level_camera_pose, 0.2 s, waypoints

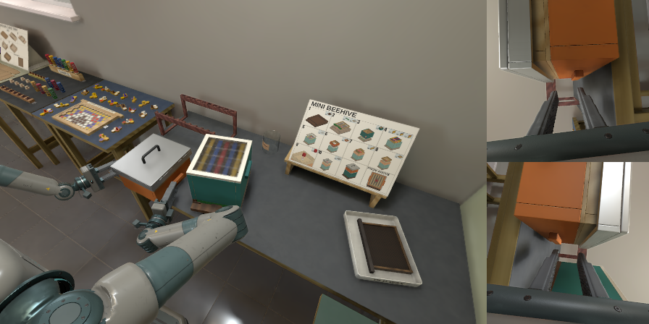R -300 822 652, 12 6 99, 5 -100 6, 39. L -586 832 805, 72 6 69, 3 99 -11, 39. Base. Camera 902, 1 71 71, 100 -1 0
R425706413512506599505400506039 L353708451572506569503599489039 B500500500

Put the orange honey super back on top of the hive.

R424710413511500599500400500039 L354711450577501564500600499039
